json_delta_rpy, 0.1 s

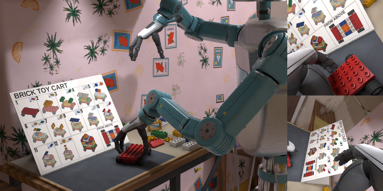R 462 -200 353, 0 0 -100, 94 34 0, 96, tips 15 -12 123, 24 105 124, 6 106 125. L 513 8 42, -1 0 -100, -96 26 0, 80, tips 16 1 124, 24 -95 126, 7 -94 125. Base. Camera 398 1428 585, 5 -97 -23, -100 -5 -2

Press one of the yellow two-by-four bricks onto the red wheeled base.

{"right": {"position": {"x": -6.5, "y": -1.6, "z": -14.0}, "rotation": {"roll": 0.0, "pitch": 0.0, "yaw": 1.0}, "thumb": {"thumb_x": 0.2, "thumb_y": 5.0, "thumb_z": 1.0}, "index": {"index_x": 0.7, "index_y": -8.3, "index_z": 1.1}, "middle": {"middle_x": 0.6, "middle_y": -6.0, "middle_z": 0.0}}, "left": {"position": {"x": 0.3, "y": 4.2, "z": 13.0}}}
